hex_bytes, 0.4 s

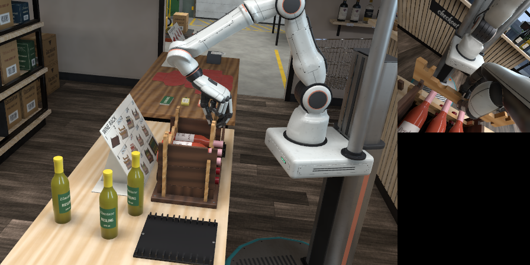R 102 615 1479, 4 100 1, 99 -4 -12, 5, tips 20 53 176, 32 79 178, 6 80 178, -15 61 79, -31 59 72. Base. Camera 897, 3 41 91, 100 -6 0

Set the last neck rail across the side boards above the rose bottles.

8277D28AE7DD83A805FFF800800800800800800800800800800800800800800800800800800
